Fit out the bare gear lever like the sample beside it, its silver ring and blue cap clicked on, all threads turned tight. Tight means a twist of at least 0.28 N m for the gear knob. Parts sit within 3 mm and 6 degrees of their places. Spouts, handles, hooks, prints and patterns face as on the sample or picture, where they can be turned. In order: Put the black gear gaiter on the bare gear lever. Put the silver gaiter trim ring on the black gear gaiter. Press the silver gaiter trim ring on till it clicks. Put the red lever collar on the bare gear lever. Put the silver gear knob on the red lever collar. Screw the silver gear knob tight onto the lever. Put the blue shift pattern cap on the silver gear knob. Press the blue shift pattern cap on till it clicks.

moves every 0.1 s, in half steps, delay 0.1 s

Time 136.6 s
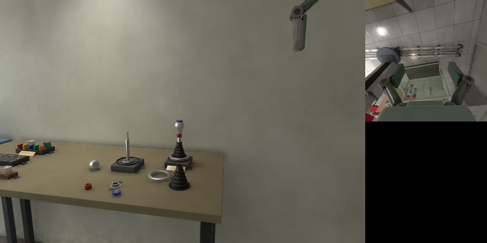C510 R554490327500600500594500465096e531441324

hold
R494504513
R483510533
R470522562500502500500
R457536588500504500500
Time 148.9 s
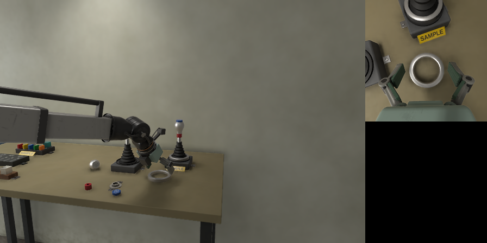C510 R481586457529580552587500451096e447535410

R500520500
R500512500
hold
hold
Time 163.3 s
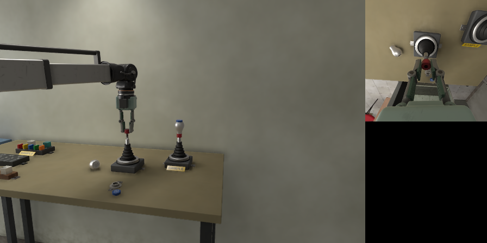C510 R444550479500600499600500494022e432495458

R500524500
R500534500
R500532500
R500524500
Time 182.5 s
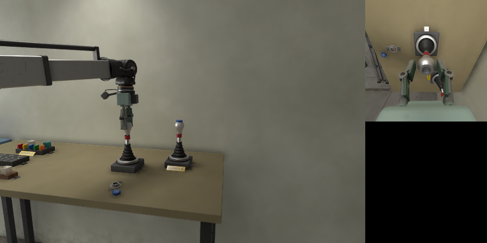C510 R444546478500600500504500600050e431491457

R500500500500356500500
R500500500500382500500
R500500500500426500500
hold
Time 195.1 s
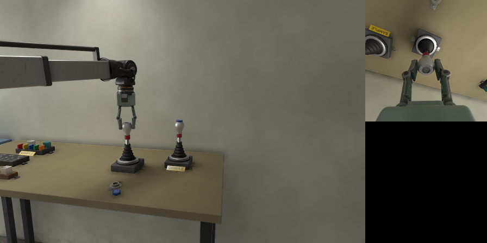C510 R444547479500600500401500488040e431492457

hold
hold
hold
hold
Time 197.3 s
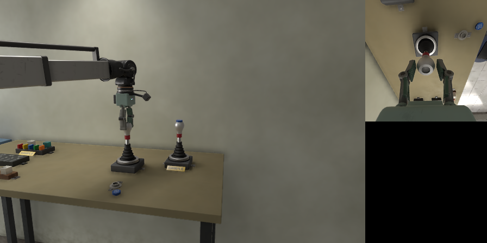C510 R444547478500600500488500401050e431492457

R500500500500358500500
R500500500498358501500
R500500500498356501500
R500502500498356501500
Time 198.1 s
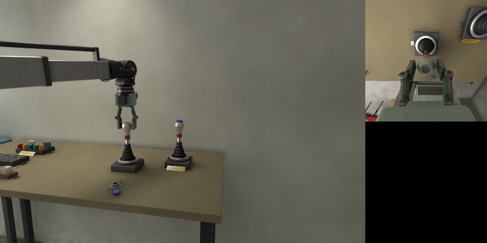C510 R444547478500600500600500508050e431492457

R500500500500356500500
R500500500500356500500
R500500500500356500500
R500500500500356500500
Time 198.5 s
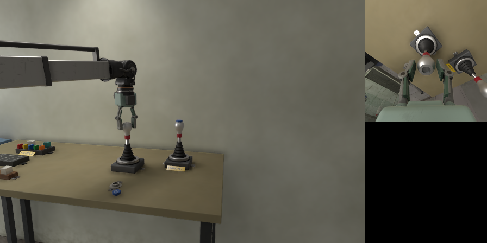C510 R444547478500600500561500579050e431492457

R500500500500358500500
R500500500500358500500
R500500500500356500500
R500500500500356500500
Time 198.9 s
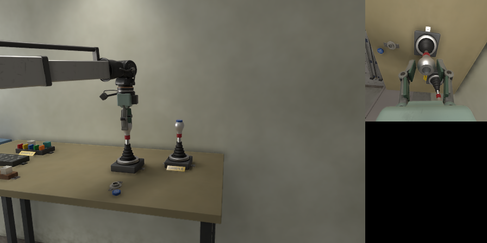C510 R444547478500600500493500600050e431492457

R500500500500380500500
R500500500500426500500
hold
R500500500500490500500
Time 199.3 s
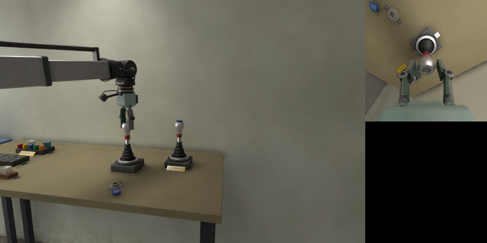C510 R444547478500600500429500570050e431492457

R500500500500498500483
hold
hold
hold
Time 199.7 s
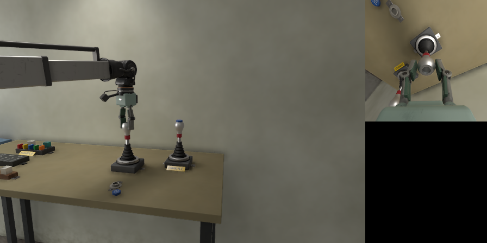C510 R444547479500600500427500568040e431492457

hold
hold
R500500500500500500490
hold
hold
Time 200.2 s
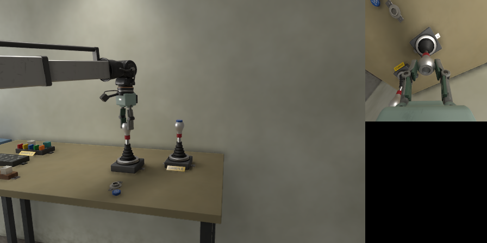C510 R444547478500600500427500568039e431492457

hold
hold
R500500500500546500500
R500500500500592500500
R500500500500630500500
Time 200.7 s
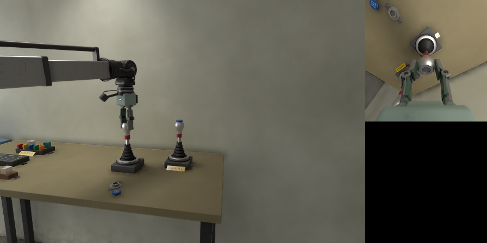C510 R444547479500600500443500582039e431492457

R502500499500640500500
R502500499500644500500
R502500499500644500500
R502500499500644500500
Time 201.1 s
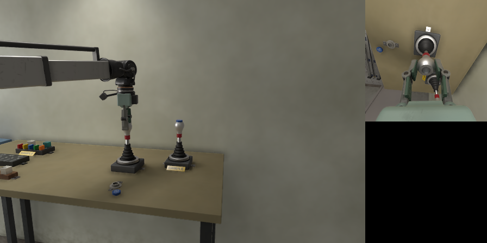C510 R444547479500600500521500598039e431492457

R500500500500644500500
R500500500500644500500
R499500498500644500500
R501500497500644500500
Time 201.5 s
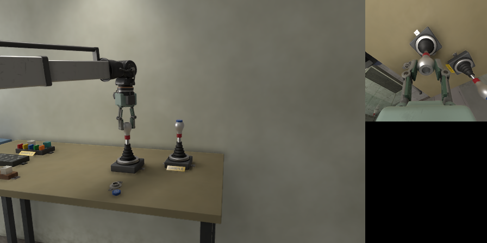C510 R444547479500600500581500559039e431492457

R501500497500644500500
R501500497500644500500
R499500498500644500500
R499500498500644500500
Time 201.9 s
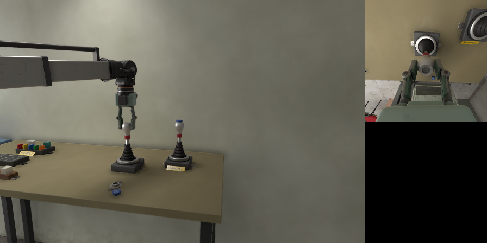C510 R444547479500600500598500480039e431492457

R499500498500644500500
R499500498500644500500
R499500498500644500500
R499500498500644500500
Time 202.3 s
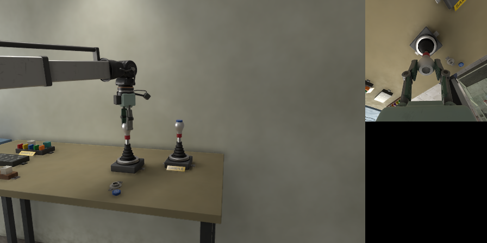C510 R444547479500600500551500414039e431492457

R499500498500644500500
R499500498500644500500
R499500498500644500500
R499500498500644500500
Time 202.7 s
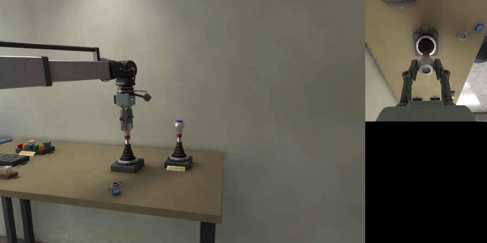C510 R444547479500600500470500405039e431492457

R500500500500644500500
R500500500500644500500
R500500500500644500500
R500500500500644500500
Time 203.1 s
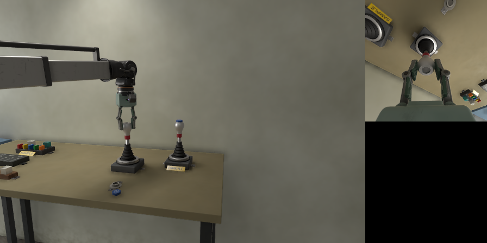C510 R444547478500600500405500468039e431492457

R500500500500636500500
R500500500500596500500
R500500500500552500500
hold
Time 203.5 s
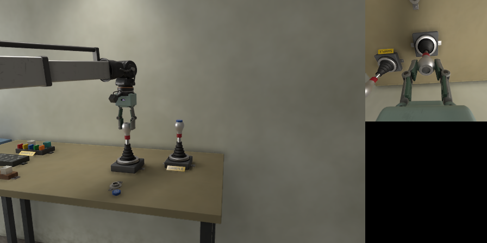C510 R444547478500600500403500526039e431492457

hold
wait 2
R500500500500500500510
hold
hold
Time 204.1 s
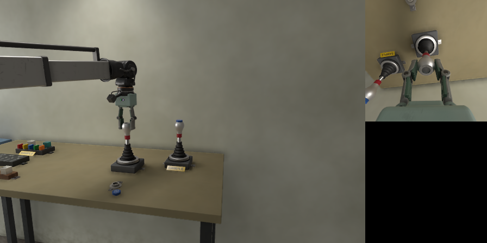C510 R444547478500600500405500530039e431492457

hold
hold
hold
R500500500500476500500
R500500500500432500500
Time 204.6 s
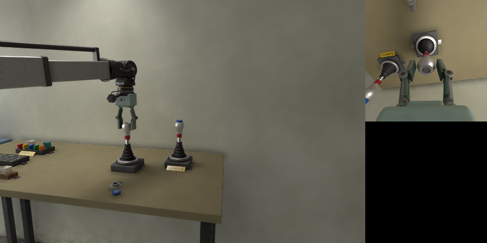C510 R444547478500600500405500530049e431492457

R500500500500390500500
R500500500500366500500
R500500500500358500500
R500500500500356500500
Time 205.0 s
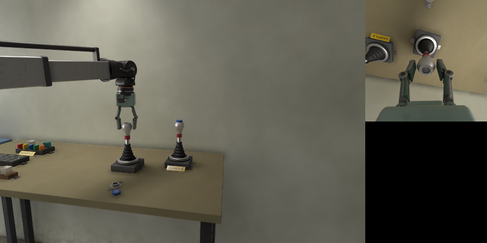C510 R444547478500600500402500480049e431492457

R500500500500356500500
R500500500500356500500
R500500500500356500500
R500500500500356500500
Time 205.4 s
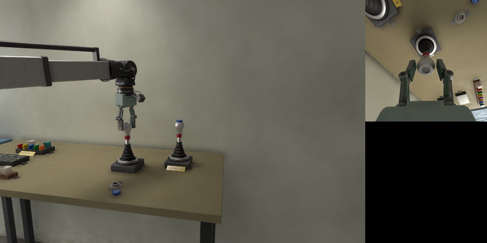C510 R444547478500600500449500414049e431492457

R500500500500356500500
R500500500500356500500
R500500500500356500500
R500500500500358500500
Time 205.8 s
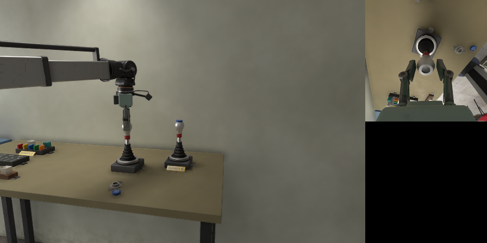C510 R444547478500600500529500404049e431492457

R500500500500358500500
R500500500500356500500
R500500500500356500500
R500500500500356500500
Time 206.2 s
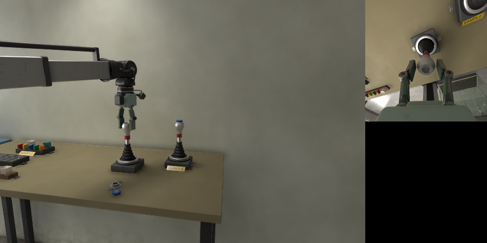C510 R444547478500600500594500467049e431492457

R500500500500356500500
R500500500500356500500
R500500500500356500500
R500500500500356500500
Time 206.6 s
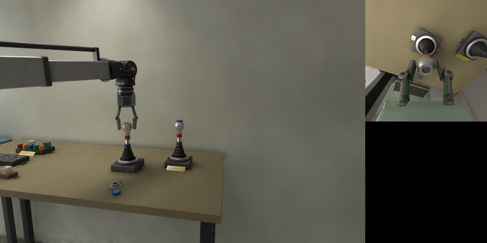C510 R444547478500600500588500548049e431492457

R500500500500356500500
R500500500500356500500
R500500500500356500500
R500500500500356500500
